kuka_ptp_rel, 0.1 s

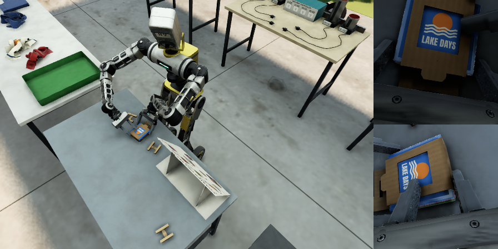R joints 62 36 -86 85 -63 48 -58, 441 -18 38, -11 76 -64, 98 -2 -19, 44. L joints 78 11 -121 119 -154 89 124, 367 16 23, 65 -2 -76, -2 -100 0, 110. Torso joints 415. Base. Camera 902 823 1256, -47 -39 -79, -63 78 0

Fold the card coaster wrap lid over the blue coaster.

R: GRIP(44.0)
L: PTP_REL {A1 -0.14, A2 0.35, A3 1.87, A4 2.06, A5 3.74, A6 0.70, A7 -0.59}
